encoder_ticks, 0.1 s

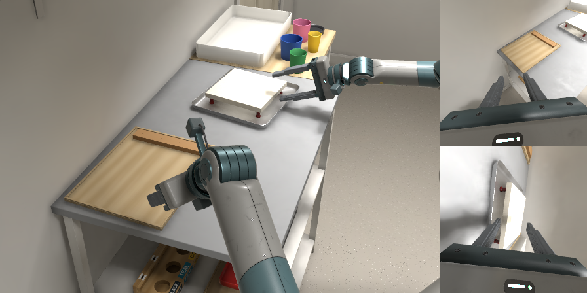R joints 130 131 -137 120 -149 26 -52, 459 -663 892, 91 -22 -36, 33 -15 93, 74. L joints 72 40 -56 112 -109 70 17, 683 84 1061, 48 -55 -68, -75 -66 0, 54. Torso joints 671. Base. Camera 514 849 1726, 7 -81 -58, -100 -9 0
3528,3533,484,3418,347,2338,1451,74,2870,2504,1408,3320,808,2845,2246,54,671,0,0,2048

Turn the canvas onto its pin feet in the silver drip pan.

3386,3517,637,3512,474,2435,1448,74,2870,2504,1408,3319,807,2845,2246,54,672,0,0,2048
